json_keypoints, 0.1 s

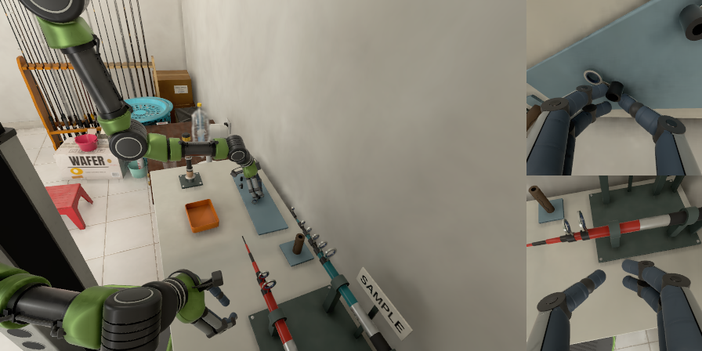R 482 -180 177, 61 16 -78, 28 -96 2, 20, tips 0 -19 145, 12 18 146, -12 17 147. L 561 366 30, 40 -30 -86, 21 95 -23, 9, tips 0 13 145, 12 -16 146, -12 -10 145. Base. Camera 512 -446 747, 5 79 -61, 100 0 9
{"right": {"points": [409.2, -199.7, 270.8, 476.4, -161.3, 176.9, 487.6, -199.3, 177.7], "thumb": [0.0, -19.2, 145.4], "index": [11.5, 17.9, 146.2], "middle": [-11.5, 17.3, 146.7]}, "left": {"points": [513.0, 402.1, 133.7, 564.6, 379.6, 26.7, 558.4, 352.1, 33.5], "thumb": [0.0, 13.3, 145.0], "index": [11.5, -15.9, 146.5], "middle": [-11.5, -9.8, 144.8]}, "base": [0.0, 0.0, 0.000]}

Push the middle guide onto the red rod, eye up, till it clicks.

{"right": {"points": [409.3, -199.7, 270.7, 476.5, -161.2, 176.9, 487.7, -199.3, 177.7], "thumb": [0.0, -19.6, 145.8], "index": [11.5, 18.0, 146.1], "middle": [-11.5, 17.6, 146.9]}, "left": {"points": [512.8, 401.7, 136.0, 563.6, 375.1, 30.1, 559.3, 356.1, 34.7], "thumb": [0.0, 10.4, 144.1], "index": [11.5, -11.1, 145.4], "middle": [-11.5, -11.7, 145.4]}, "base": [0.0, -0.1, 0.000]}
